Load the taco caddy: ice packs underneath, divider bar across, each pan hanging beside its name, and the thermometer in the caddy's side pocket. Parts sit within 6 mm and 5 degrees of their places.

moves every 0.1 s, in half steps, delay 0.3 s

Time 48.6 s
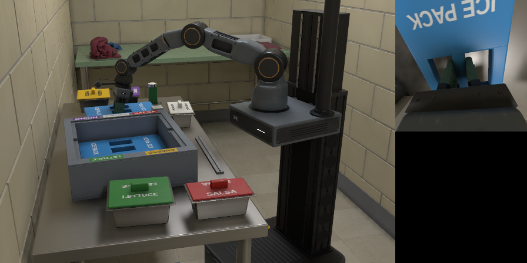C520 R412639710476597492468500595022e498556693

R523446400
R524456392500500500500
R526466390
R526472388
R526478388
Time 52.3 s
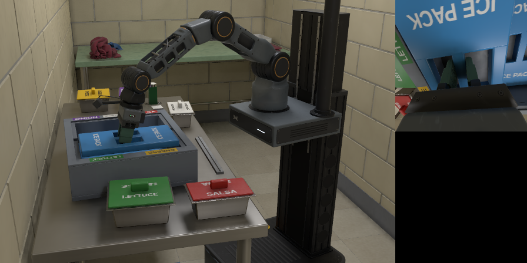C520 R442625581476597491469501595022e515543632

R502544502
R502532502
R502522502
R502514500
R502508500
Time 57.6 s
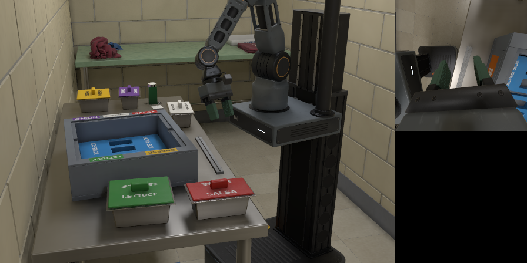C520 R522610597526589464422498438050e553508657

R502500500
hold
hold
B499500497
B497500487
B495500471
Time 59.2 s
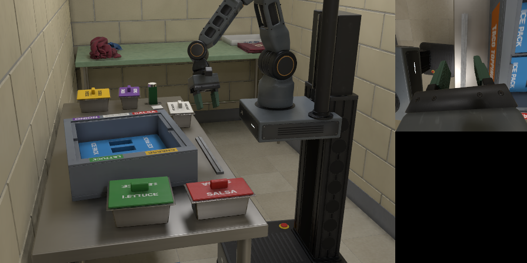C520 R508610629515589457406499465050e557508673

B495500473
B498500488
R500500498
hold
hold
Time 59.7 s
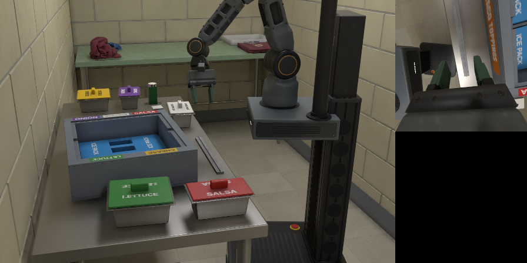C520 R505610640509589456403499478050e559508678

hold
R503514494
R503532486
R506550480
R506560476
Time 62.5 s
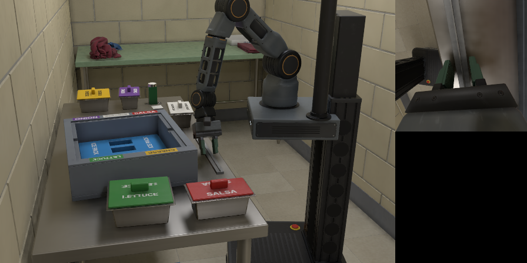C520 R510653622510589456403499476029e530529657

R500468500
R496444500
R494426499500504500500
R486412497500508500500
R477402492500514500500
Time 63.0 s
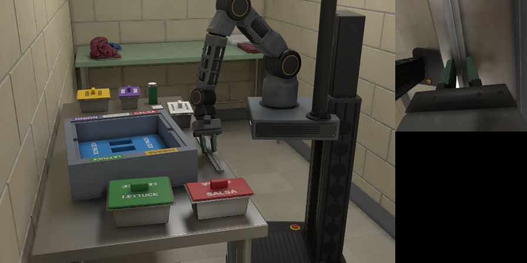C520 R510650622510589456403499476024e532527658

R461400486498522500500
R446404481498530500500
R438422480500534500500
R432438480500538500500
R432456478500540500500
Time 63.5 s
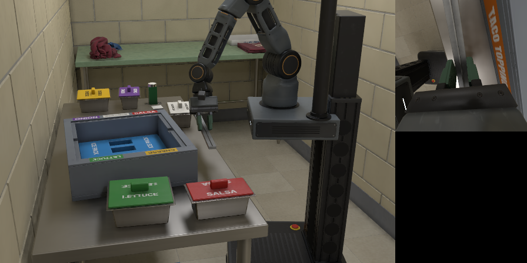C520 R505627620505589455401499487024e547515666

R432468480498540500500
R432478480498538500500
R432484480500540502500
R432490480500540502500
R432494480500540502500
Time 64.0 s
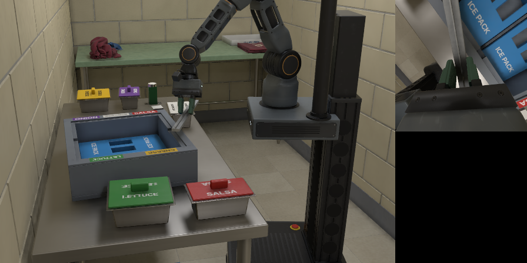C520 R488612615491589455402500520024e549513667

R431498482500538500500
R433498482500538500500
R433498482498540500500
R435498482498540502500
R435500482500538502500
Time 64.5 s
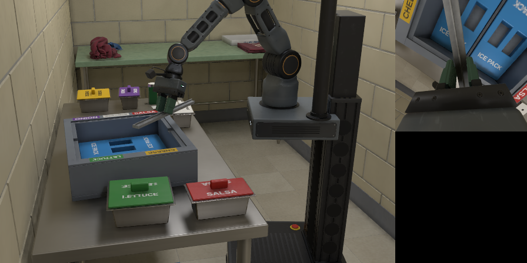C520 R470610610475589461415500553024e543518663

R433498482500540500500
R435498484500540500500
R437498484500538500500
R443500485500534500500
R453500488500528502500
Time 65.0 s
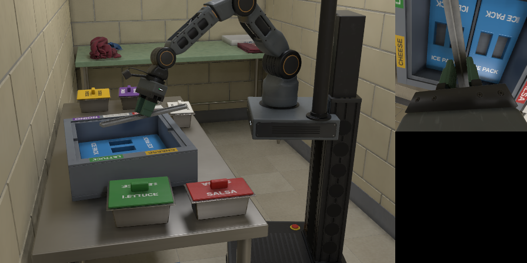C520 R453609605463589472439500580024e535526656

R463498491500522502500
R474498494500516500500
R486498497
R496498500498504500500
R500498500
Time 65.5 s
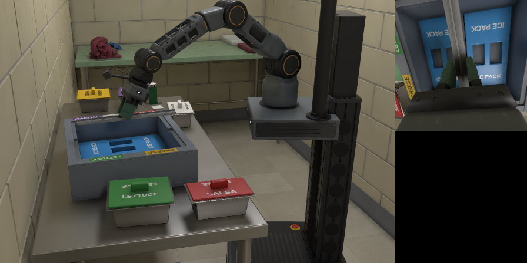C520 R438609601457589484466500594024e527537650

hold
hold
hold
R500514502502498500500
R500530502502498498500
R500542502502500496500
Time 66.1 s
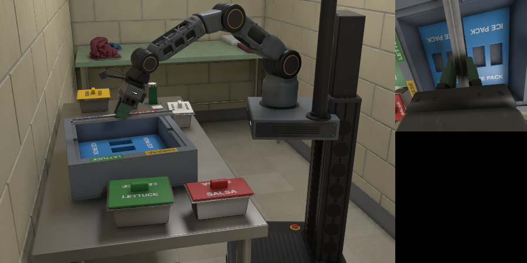C520 R437609600457589485469501595024e526538650

R500540502
R500534502500500498500
R500526502500500498500
R500518502
R500512500
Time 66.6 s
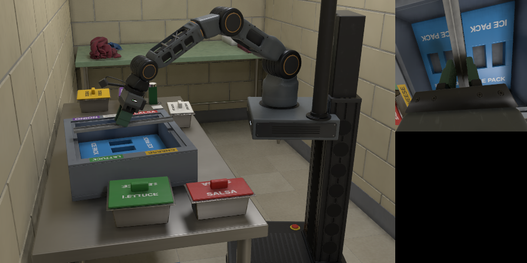C520 R437617601458590486468500595024e524541649

R498506500
R496504500
R496504500500500502500
R498506500
R502508500500500504500
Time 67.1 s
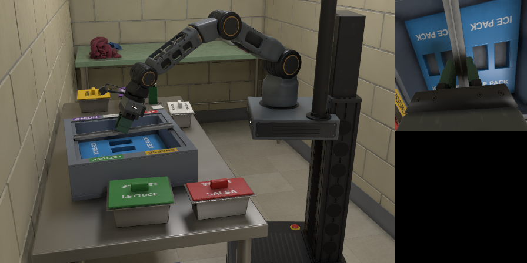C520 R436622601459590486468500595024e523544648

R502506502
R502504502
R502506504
R499506506
R499506506
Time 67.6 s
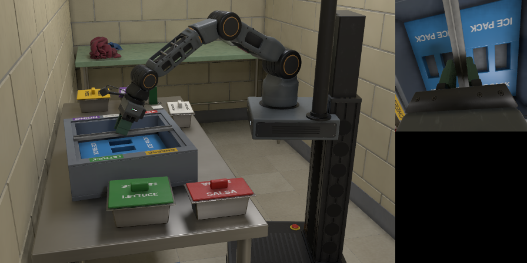C520 R436623601457589486468500595024e523544648

R500500504
R500500504
R500500502
R500504500
R500508498
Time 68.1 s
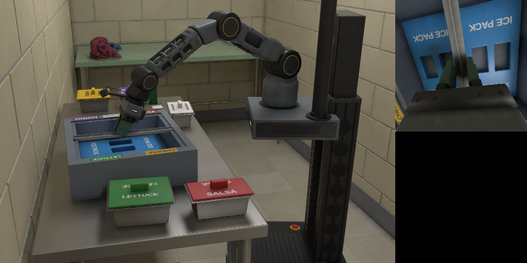C520 R436624602457589486469500595024e522544648

R500508498
R502504498
hold
hold
R500502500
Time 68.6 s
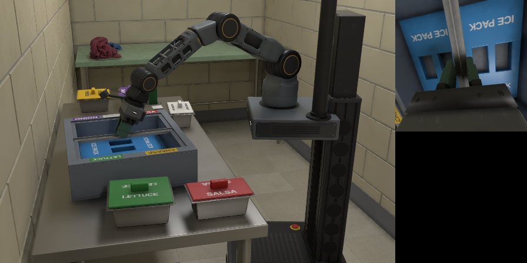C520 R436626602457589486468500595024e522545648

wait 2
R500502500500500502540
R500500500500500502540
R500500500500500502540
R500498500500500500540
R498496500500500500540
R498492500500500500534
R500482500
R504468498500498500500
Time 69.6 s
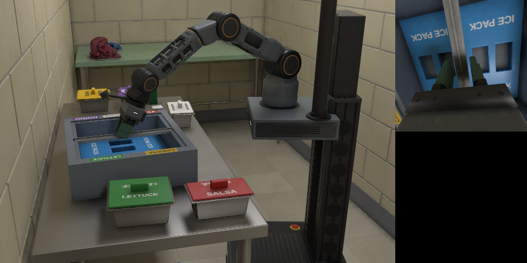C520 R436626601457589486468500595045e522545648

R520466482500490500500
R538472463500480500500
R555480447500470500500
R564488438500464500500
R570494434500460500500
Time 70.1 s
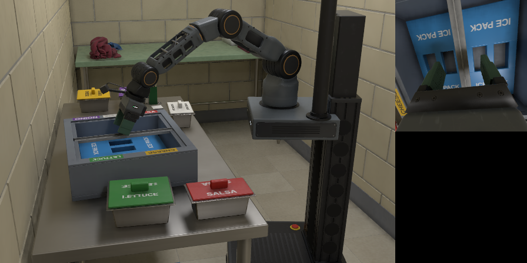C520 R437620600457589485466500594074e524542648

R571496432500460500500
R570496434500462498500
R570498434500462498500
R572500434500460498500
R572500434500460500500
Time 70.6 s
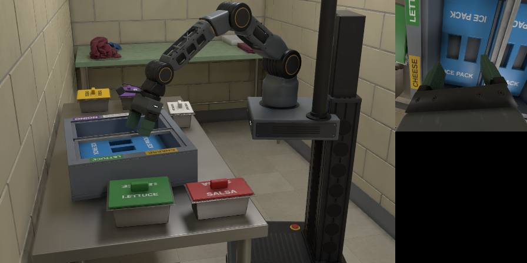C520 R454617584464589472438499578074e531536645

R572498434500462500500
R572500434500462498500
R573500432500460498500
R572500434500460498500
R570500436500462500500
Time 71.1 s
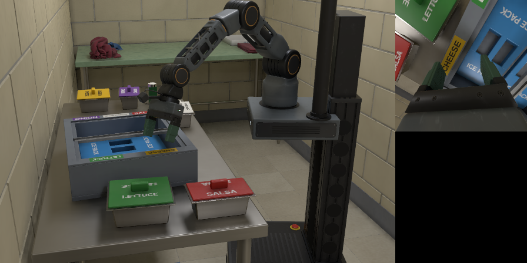C520 R473617567476589462415499552074e537535640

R572500434500462500500
R572500434500462500500
R572500436500460498500
R570502438502462498500
R568500440500464500500
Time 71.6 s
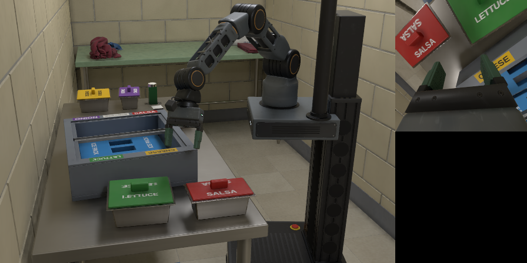C520 R492617550491590457402499519074e542537633

R559500449500470500500
R546500460500474500500
R533500471500482500500
R522500482500488500500
R513500491
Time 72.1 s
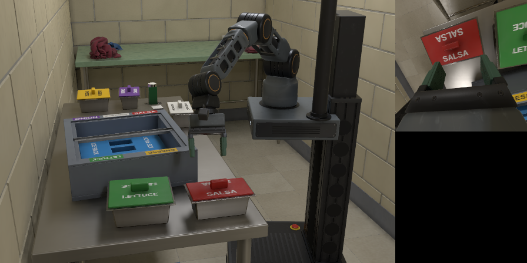C520 R510617534505590457401499486074e547544624

hold
hold
hold
hold
hold
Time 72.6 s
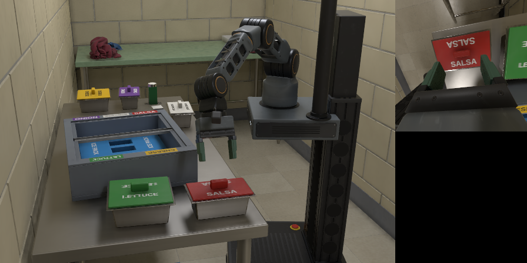C520 R515617530509590458403499477074e548547622

hold
R498498500
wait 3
R503516494
R503532486
R506548478500500498500
R506552474
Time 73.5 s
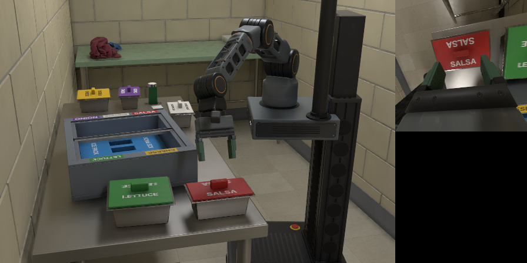C520 R515617529509590458403499477074e548547622

R506550476
R506542478
R503530484
R503522490
R500510496
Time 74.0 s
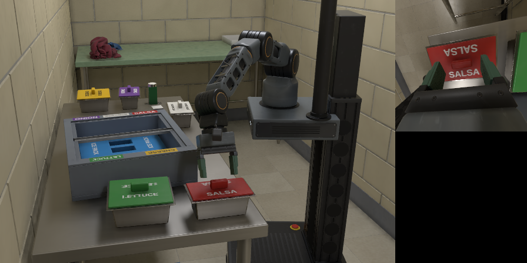C520 R516628524510590458403500477074e547558617

hold
hold
hold
R500500500500500500460
R500500500500500500460
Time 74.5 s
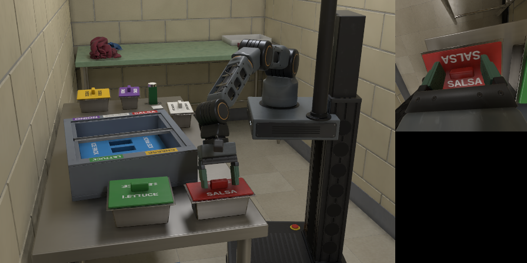C520 R517633522510590458403500477074e547563615

R500500500500500500460
R500500500500500500460
R500500500500500500460
R500500502500500500460
R500500502500500500490
R500500502500500500490
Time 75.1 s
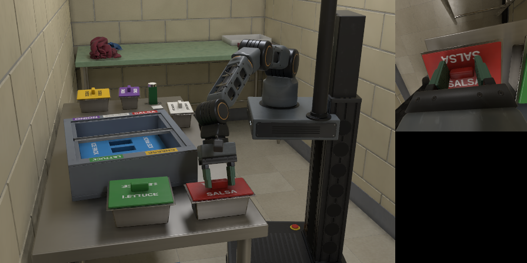C520 R517633522510590458403500477049e547564615

R500488500500500500490
R500470502
R498446504498502500500
R495428510498504500500
R488414519500508500500
R481406532500512500500
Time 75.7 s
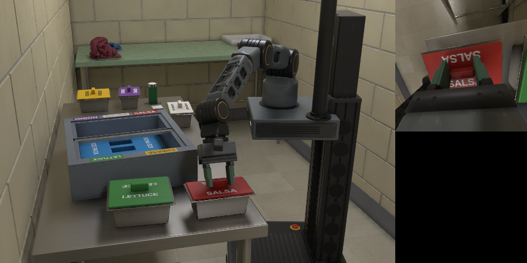C520 R517631522510590458403500477048e547562615

R472408548500518500500
R464416563500524500500
R457430574500528500500
R452442584500532500500
R450454590502534500500
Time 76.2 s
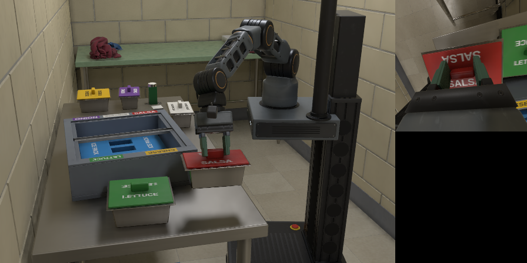C520 R513611529506590457401500486048e548546622

R447466592502536500500
R447474594500536500500
R447480596500536500500
R445484597500538500500
R445488597500538500500
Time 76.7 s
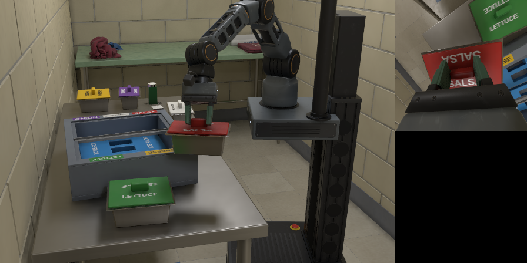C520 R501597550494590457401500515048e549528638

R445492597502538500500
R447496598502536500500
R447498598500536500500
R447498598500538500500
R447498598500538500500
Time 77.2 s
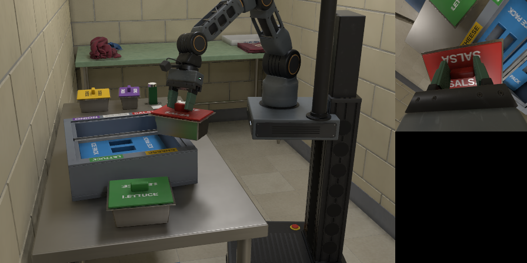C520 R486595575480590462412500547048e550519651

R447498596500538500500
R445500597500538500500
R445500597502538500500
R447502596502536498500
R449504592500534500500
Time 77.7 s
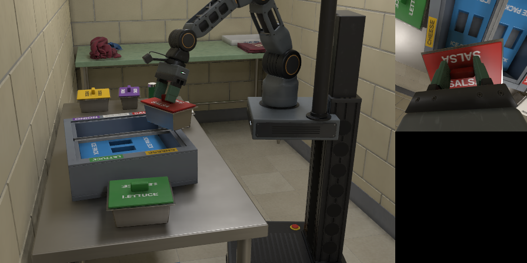C520 R471595603467590471435501576048e549515662

R456506582500530500500
R464508567500526500500
R473510550500520500500
R483512533500514500500
R492510517
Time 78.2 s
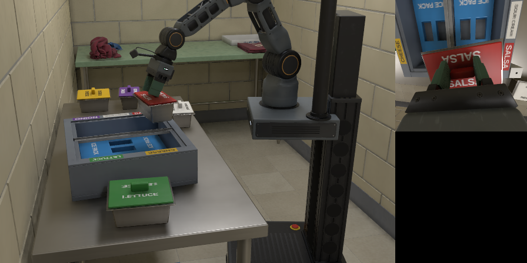C520 R459596624461590481458501591048e546515667

R497502508
R500498502
hold
hold
hold
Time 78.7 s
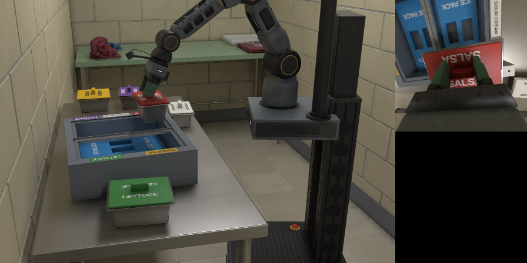C520 R455599632459590486468501595048e544516668

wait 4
R502510500
R502528500
R502546500498500498500
R500552500496502498500
R502552500496502498500
R502546500496500498500
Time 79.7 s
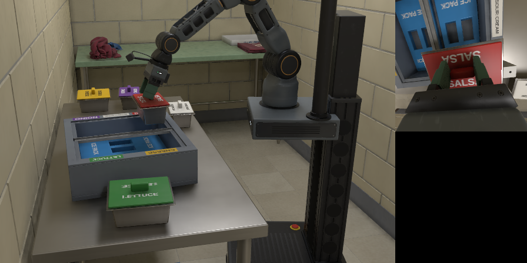C520 R455602632459590486468501595048e543517667

R502538500
R502528502498500500500
R502518500
R502510500
R502506502
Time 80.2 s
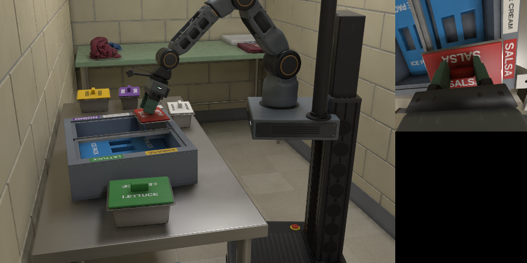C520 R454616631461590483469504595048e537521666

R499504506
R500502504502500500500
R502502502506500501500
R502504498506500503500
R502506498506500503500
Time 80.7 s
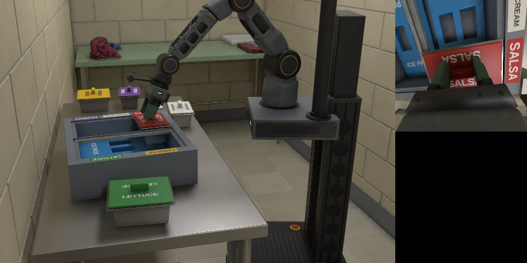C520 R454620632460590482469505595048e535522665

R502504500
hold
hold
hold
hold
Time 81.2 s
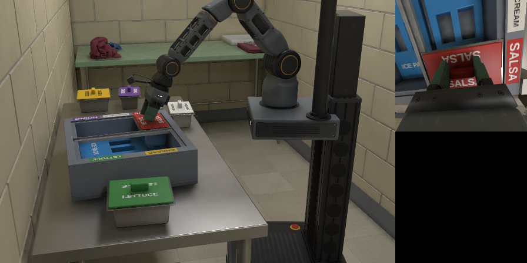C520 R454621632459590486469500595048e534523664

R502502500500500500526
hold
R502500500
hold
R500496500
R500494502
R500482502
R502470504
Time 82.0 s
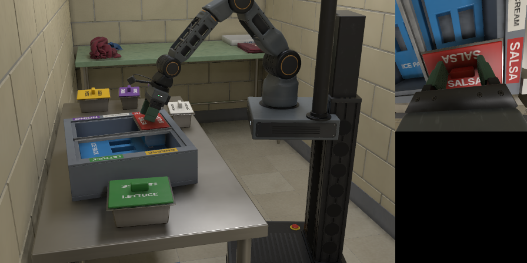C520 R454621632459590486469500595066e534523664

R508462523
R518464548498502500500
R527472573496504502500
R536484590496504504500
R539490600498504504500
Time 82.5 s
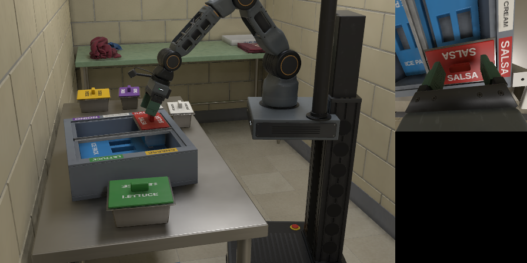C520 R455615635459590486469500595074e538520666

R539492602498506504500
R539496602498506504500
R537498600498506504500
R535500596500506504500
R536500592500506502500
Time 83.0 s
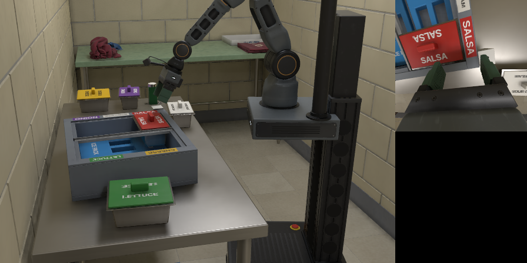C520 R465611659455588485473503596074e548512677

R536502592500506502500
R536502592502506504500
R536504594502506504500
R537506598502506504500
R535510598502506504500
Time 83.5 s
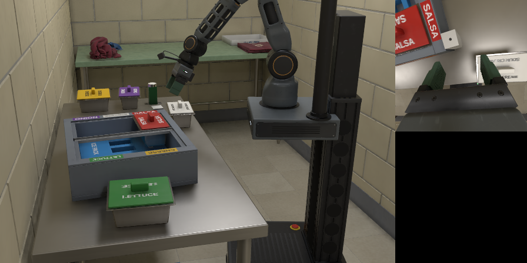C520 R474611684452586486478503597074e557509685

R534512591504506504500
R529518577504504504500
R525522561502504502500
R514522539
R508520521502502500500
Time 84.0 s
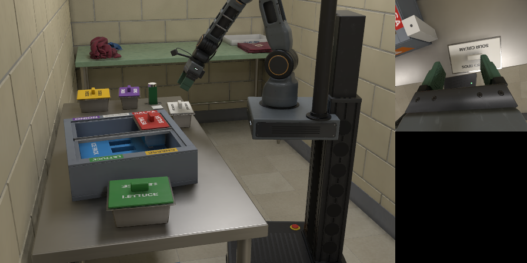C520 R483613708447584490483501599074e561508691

R503514508
hold
hold
hold
hold
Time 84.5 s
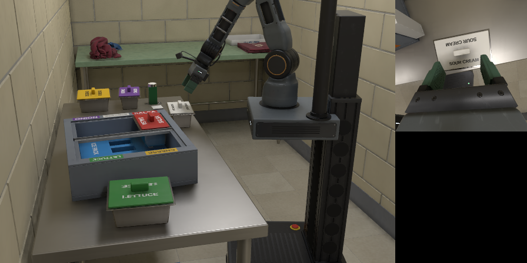C520 R486618716446584492485499599074e559509695

R490514499
R478530496
R468544495500500502500
R464550495
R468548495
R472542495
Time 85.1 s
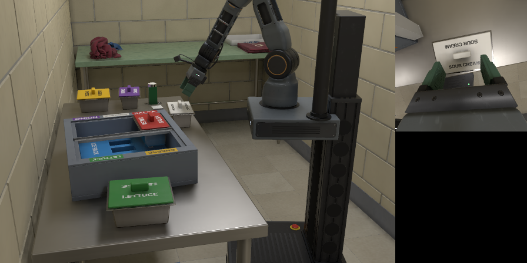C520 R483622715446584492485499599074e555511697

R480530498
R488520499
R494510499
hold
hold
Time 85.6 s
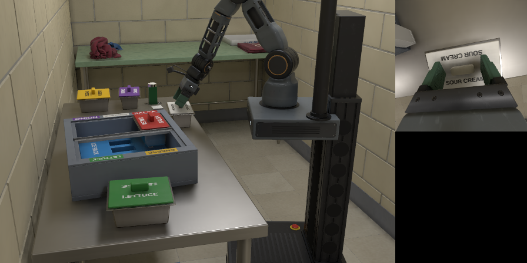C520 R476632714445583492485499599074e542518701

hold
R500500500500500500460
R500500500500500500460
R500500500500500500460
R500500500500500500460
R500500500500500500460
R500500500500500500460
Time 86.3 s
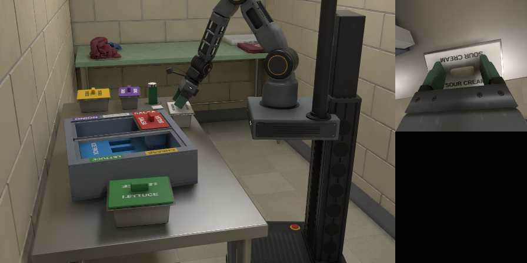C520 R475633714445583492485499599067e541518701

R500500500500500500490
R500500500500500500490
R500488500500500500490
R498468500
R498446498
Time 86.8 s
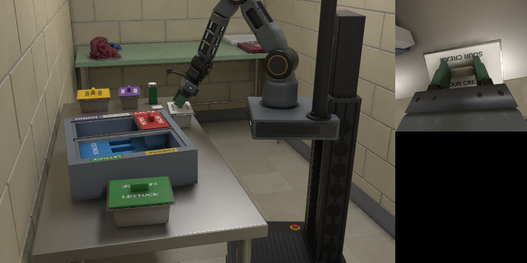C520 R475633714445583492485499599048e541518701

R498432496
R497428492
R491428487
R488428481500498500500
R484426474
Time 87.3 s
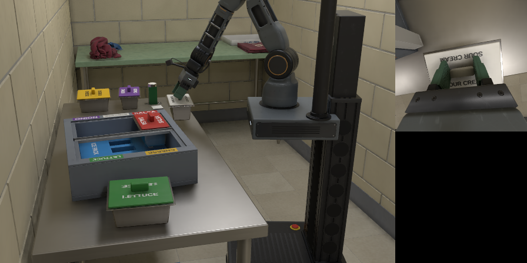C520 R475622713445583492485500599048e547514698

R479428464500498502500
R474430453500498502500
R467434439498496500500
R461438426498496500500
R454448413500496502500
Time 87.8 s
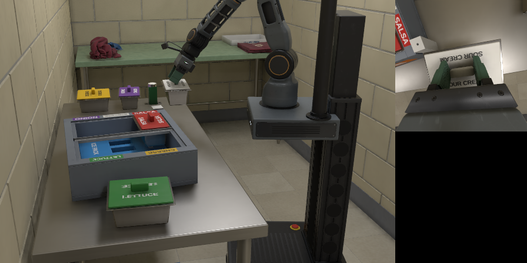C520 R472604706446583491483499599048e559509691

R450458407500496502500
R449470401500494500500
R447480399498494500500
R447488399498494502500
R447492401
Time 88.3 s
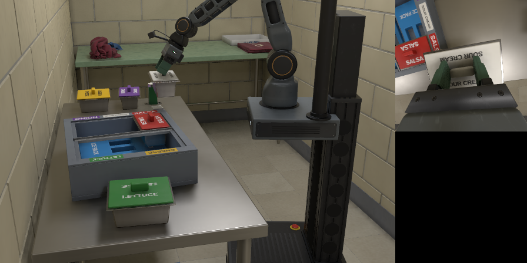C520 R461591685446583489480500598048e561508685

R449496399500496500500
R447498397500494500500
R447502399498494500500
R447504401498494500500
R449508401500494500500
